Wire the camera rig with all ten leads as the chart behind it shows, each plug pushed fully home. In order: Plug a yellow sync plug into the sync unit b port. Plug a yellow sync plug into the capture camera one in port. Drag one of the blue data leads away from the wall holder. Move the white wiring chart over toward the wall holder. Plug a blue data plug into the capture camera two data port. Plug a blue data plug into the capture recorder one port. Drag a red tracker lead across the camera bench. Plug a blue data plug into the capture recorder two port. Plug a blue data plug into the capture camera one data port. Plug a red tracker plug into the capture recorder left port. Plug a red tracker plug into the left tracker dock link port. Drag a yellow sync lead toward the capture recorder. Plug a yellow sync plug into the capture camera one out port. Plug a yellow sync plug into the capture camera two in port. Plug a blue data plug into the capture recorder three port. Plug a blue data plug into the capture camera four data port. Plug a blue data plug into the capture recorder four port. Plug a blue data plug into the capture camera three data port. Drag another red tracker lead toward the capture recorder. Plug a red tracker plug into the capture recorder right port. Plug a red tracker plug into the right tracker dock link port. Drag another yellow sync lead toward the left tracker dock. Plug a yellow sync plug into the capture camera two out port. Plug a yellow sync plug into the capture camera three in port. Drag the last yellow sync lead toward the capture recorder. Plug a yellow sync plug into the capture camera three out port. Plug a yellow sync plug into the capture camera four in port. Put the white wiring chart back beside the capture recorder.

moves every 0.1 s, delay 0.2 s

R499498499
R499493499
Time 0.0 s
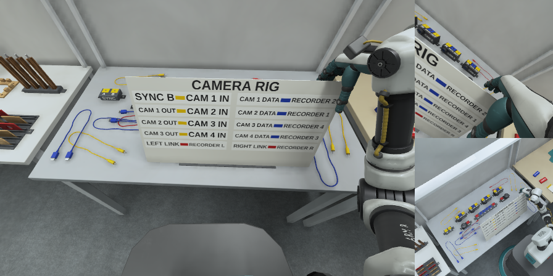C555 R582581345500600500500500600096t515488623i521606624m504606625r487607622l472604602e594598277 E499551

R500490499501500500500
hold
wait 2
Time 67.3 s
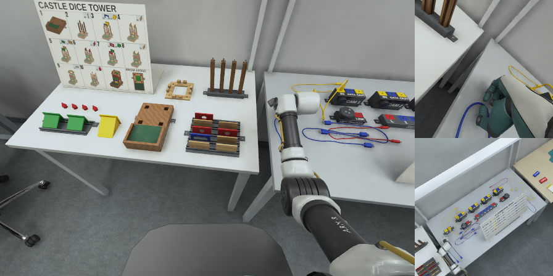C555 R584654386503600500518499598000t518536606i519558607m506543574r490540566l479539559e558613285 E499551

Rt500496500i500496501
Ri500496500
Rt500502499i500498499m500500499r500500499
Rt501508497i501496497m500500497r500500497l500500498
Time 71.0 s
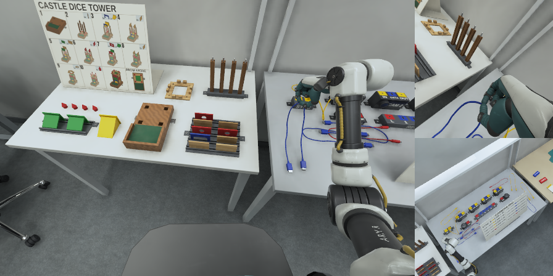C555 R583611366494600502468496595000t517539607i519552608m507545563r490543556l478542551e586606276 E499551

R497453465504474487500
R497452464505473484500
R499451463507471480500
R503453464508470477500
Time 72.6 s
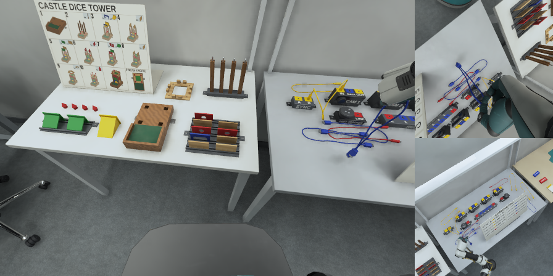C555 R631580336581549531443578524000t518539607i519552608m507545563r490543556l478542551e617580255 E499551

R535502491493501483500
R527506491493501486500
R517510491493500489500
R509512491493500492500
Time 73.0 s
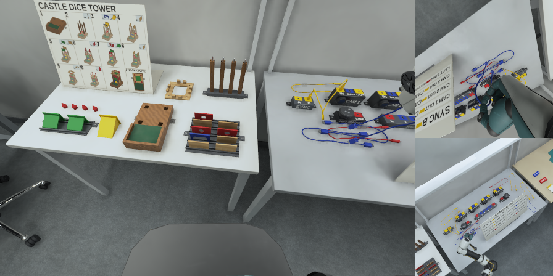C555 R646581332591531528464592515000t518539607i519552608m507545563r490543556l478542551e618580251 E499551

R502509494495500495500
hold
hold
hold
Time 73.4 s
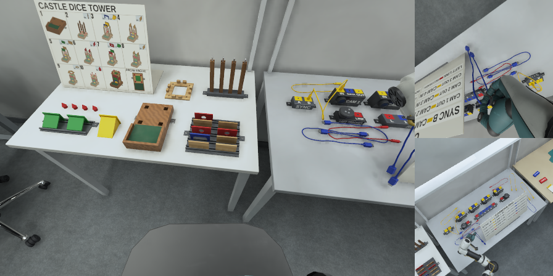C555 R649585330593526526471595508000t518539607i519552608m507545563r490543556l478542551e617583249 E499551

hold
hold
hold
hold
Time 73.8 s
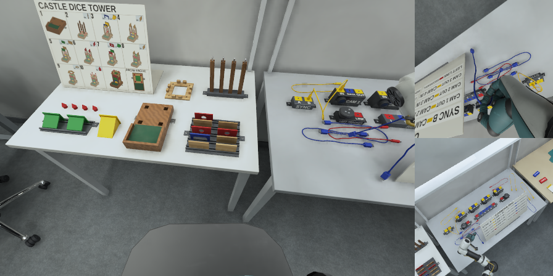C555 R649585330593526526471595509000t518539607i519552608m507545563r490543556l478542551e617583250 E499551

R498498501
hold
hold
hold
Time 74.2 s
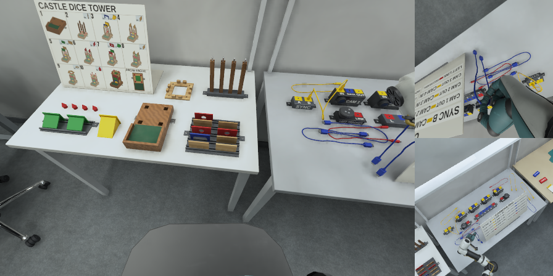C555 R649585330593526526470595509000t518539607i519552608m507545563r490543556l478542551e617584250 E499551

hold
hold
hold
hold
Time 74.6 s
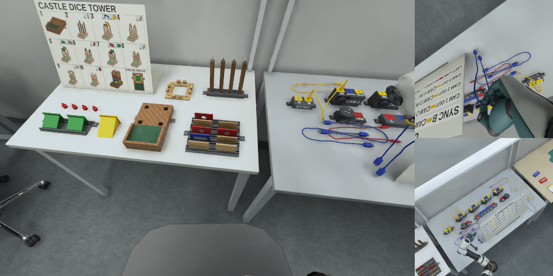C555 R649585330593526526471595509000t518539607i519552608m507545563r490543556l478542551e616584250 E499551

hold
R498499499
R493503497498498499500
R486508495496496499500
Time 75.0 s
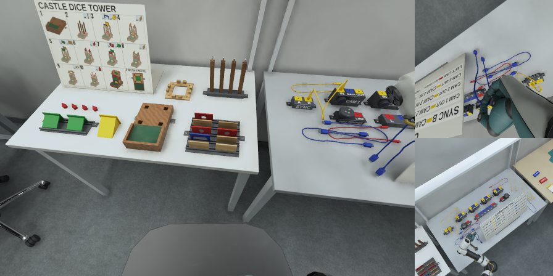C555 R649585330593526526471595509000t518539607i519552608m507545563r490543556l478542551e617584250 E499551

R480513493495495499500
R476515493495495500500
R471519491495494501500
R465522491495493503500
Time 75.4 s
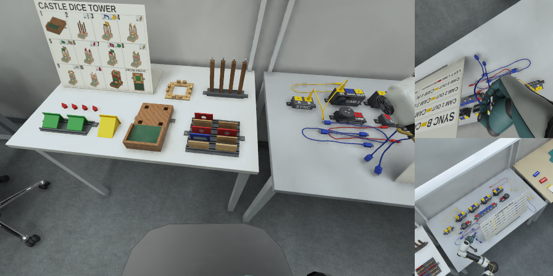C555 R643590328592527530471596502000t518539607i519552608m507545563r490543556l478542551e616585247 E499551

R464524489495493506500
R466525490495495509500
R469525489494496511500
R470527489492497513500
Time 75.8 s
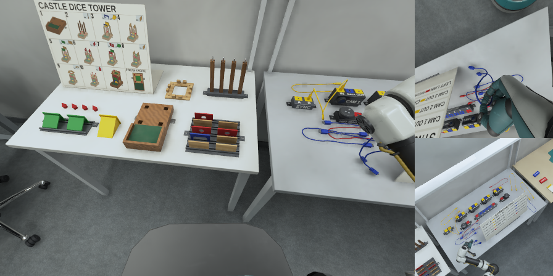C555 R630599324587535536465594493000t518539607i519552608m507545563r490543556l478542551e616588243 E499551

R470529488490497515500
R470531488489498517500
R472531489488499519500
R473530490488499520500
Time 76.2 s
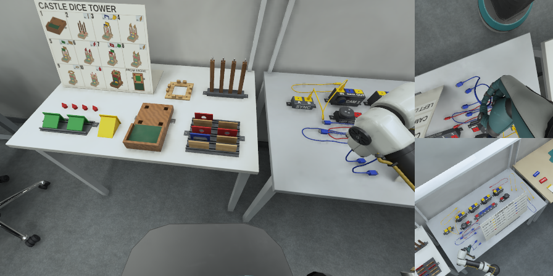C555 R618612320577554534449584481000t518539607i519552608m507545563r490543556l478542551e616589241 E499551

R475530491488499521500
R476530491488499522500
R478531492488499523500
R478532492489500524500
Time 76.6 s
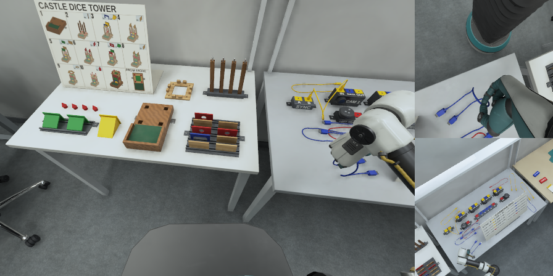C555 R608625316558578524429563468000t518539607i519552608m507545563r490543556l478542551e615590241 E499551

R479533492489501525500
R480533492490501525500
R482532494492501523500
R485530495494502521500
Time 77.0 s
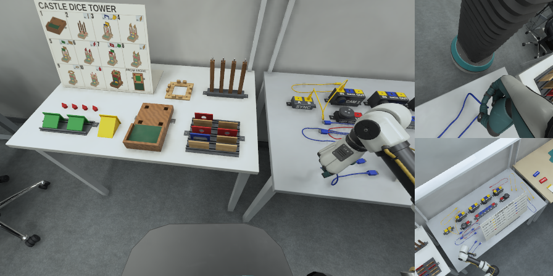C555 R599639312530595511413532462000t518539607i519552608m507545563r490543556l478542551e613594242 E499551

R488527496495503518500
R492523496497503515500
R494517497498503511500
R496512498499502507500
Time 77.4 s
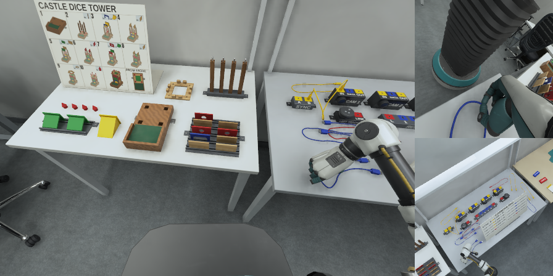C555 R594650310505600504407507463000t518539607i519552608m507545563r490543556l478542551e609599242 E499551

R497506499
R499502499500501501500
R500499499
hold
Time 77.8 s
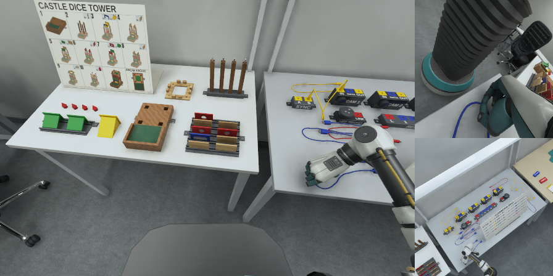C555 R592654310499600503406500465000t518539607i519552608m507545563r490543556l478542551e608601242 E499551

hold
hold
hold
Rt502512492i503490492m500500502r500499502l500499501
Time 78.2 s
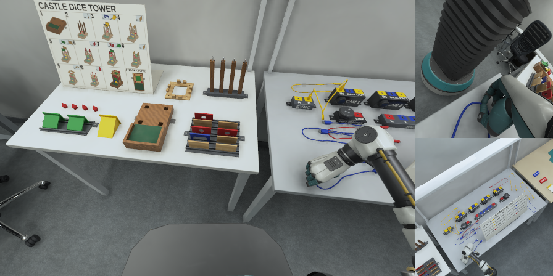C555 R593654310499600503406500466000t518539607i519552608m507545563r490543556l478542551e608600242 E499551

Rt500501497i500502497m500500504r500499503l501497503
Rt500493499i499510499m500497508r500498508l501498507
Rt500491500i499511500m499499509r500499505
Ri499509502l500500504
Ri499503501m500501503r500500502
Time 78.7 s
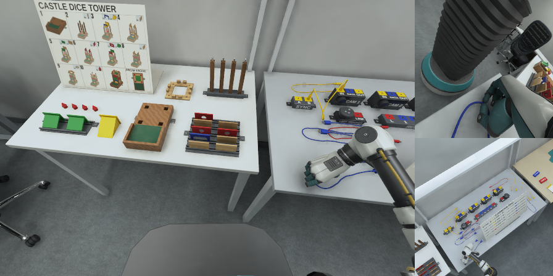C555 R593654310499600503406500466003t518534606i518560607m506543571r490541563l479539557e608600242 E499551

Rl500500502
R499498500r500500502
R499497500r500500502
R499495500
R499489499r500499501
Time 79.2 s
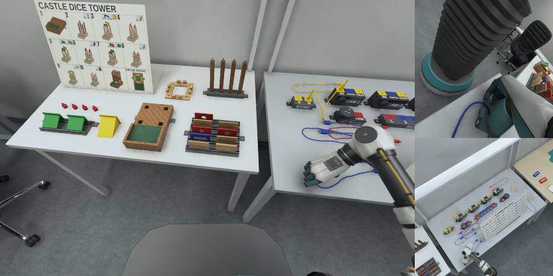C555 R593654310499600503406500466008t517531606i518564608m506543574r490541565l478539560e608600242 E499551

R499482499
R499473499
R499469500
R499477500
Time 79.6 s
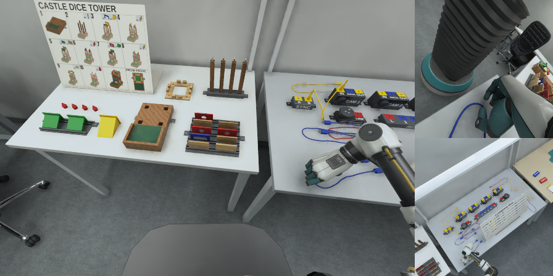C555 R593648310499600503406500466008t517531606i518564608m506543574r490540566l478539560e611596242 E499551

R499489499
hold
hold
hold
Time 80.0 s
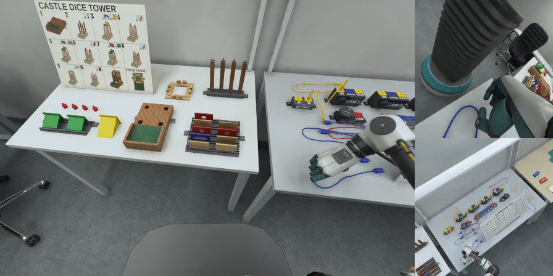C555 R592643310499600503406500466008t517531606i518564608m506543574r490540566l478539560e614591241 E499551

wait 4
R500496500
R500490500e499494500
R500482500e497488500
R499474500e496481500
R498469499e498477500
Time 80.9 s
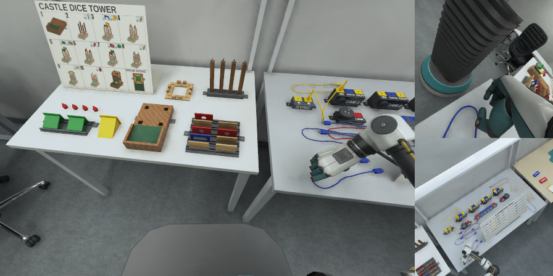C554 R593642311499600503406500466008t517531606i518564608m506543574r490540566l478539560e614591242 E499551

R498471499e498478500
R499475499e497480500
R499479499e495483500
R499477500e496481500
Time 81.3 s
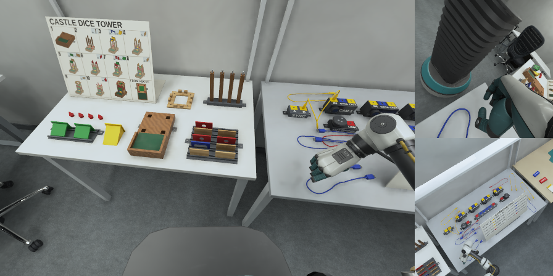C553 R593641314499600504406500466008t517531606i518564608m506543574r490540566l478539560e613593245 E499551

R499476500e496481500
R499477499e496481500
R499478499e496481500
R499482499e495483500
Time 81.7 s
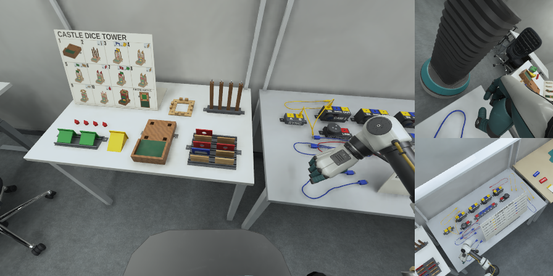C552 R593642316499600503406500466008t517531606i518564608m506543574r490540566l478539560e612595247 E499551

R499489500e495489501
hold
hold
hold
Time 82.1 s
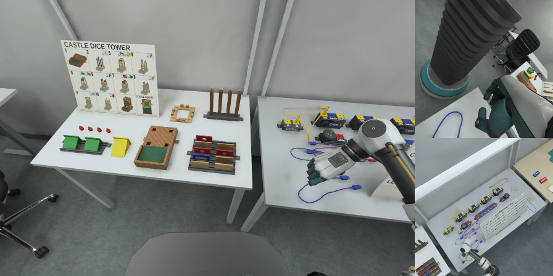C551 R593645317499600503406500466008t517531606i518564608m506543574r490540566l478539560e610598249 E499551

hold
hold
hold
Rt500497506i499505507m499500506r500500501
Rt500485515i499518516m499503522r500499516l501498506
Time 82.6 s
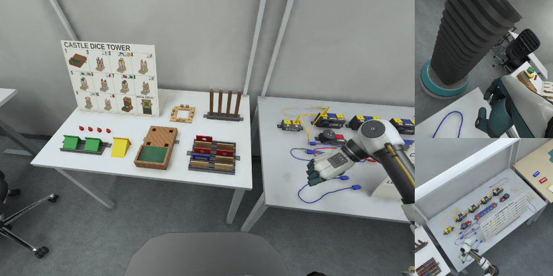C551 R593644317499600503406500466008t517531606i518564608m506543574r490540566l478539560e610598249 E499551

Rt500471517i501532515m498525543r498513541l501501527
Rt500464510i503533507m498557543r497550552l497527546
Rt499474502i505521500m499557525r497565535l492559536
Rt498486498i503509498m500532505r500544512l493560512
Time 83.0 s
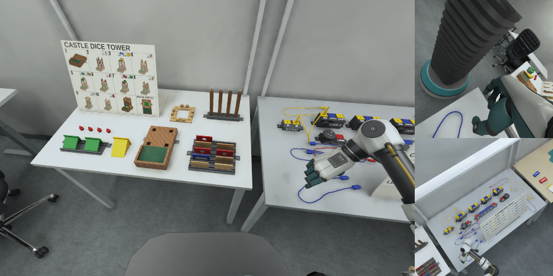C551 R593644317499600503406500466067t518501625i518597626m504569620r488555611l479542592e610598249 E499551

Rm500513499r501519499l497533496
Rr501509498l500513494
Rl500506497
hold
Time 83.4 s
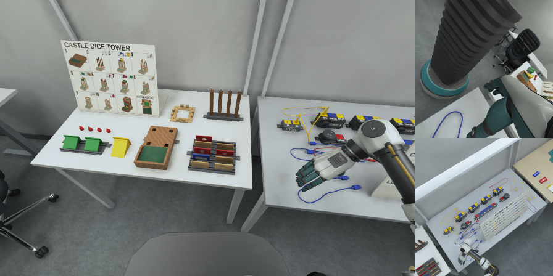C551 R593644317499600503406500466096t516488623i521602625m504605625r488603622l472601604e610598249 E499551

hold
hold
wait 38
R502489505502503498500t500512501i500495500m500493500r500492500l500495503
R505478511504507497500t500517501i500490500m500488500r500487500l501491505
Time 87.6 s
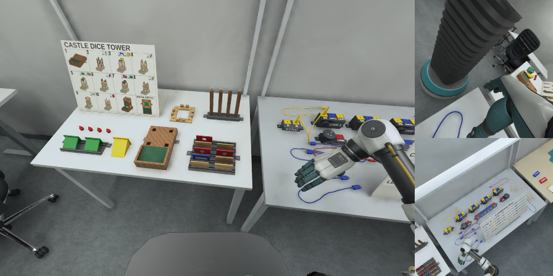C551 R593644317499600503406500466096t515488623i521602625m504606625r488607621l472605602e610598249 E499551

R509465520507512494500t499515501m500488500r500488500
R511457525510515492500t499513500i501495498m500488500r500488500l501491504
R513449530511518491500t500513500i501493499m500488500r500488500l500491503
R515445533512520490500t500511500i500489500m500488500r500488500l500490502
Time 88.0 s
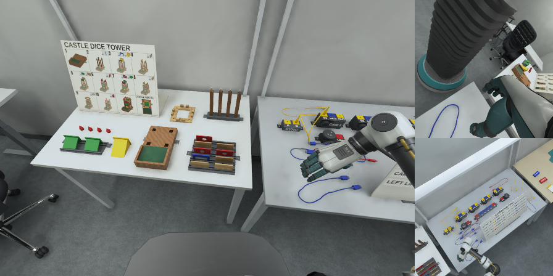C551 R596634323507599511403509479070t515506624i521591626m504592625r488592621l473595607e615589248 E499551

R515443534513521490500t500504500i500488500m500489500r500490500l500488501
R515443535513520490500t500502500i500495500m500495500r500495500l500495500
R515443535513520490500t500498500m500499500r500497500l500496500
R515445535512520490500t500507499i500497499m500498499
